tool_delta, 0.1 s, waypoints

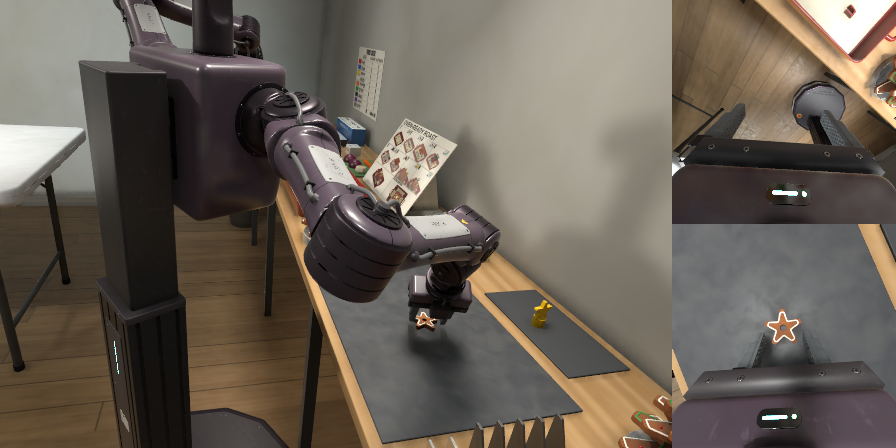R 242 517 745, 3 88 47, 100 0 -6, 53. L -252 300 1359, 0 100 0, 72 0 -69, 110. Base. Camera 555, 4 40 91, 100 -10 0

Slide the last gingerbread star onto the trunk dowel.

R502500502 L500500500 B500500500
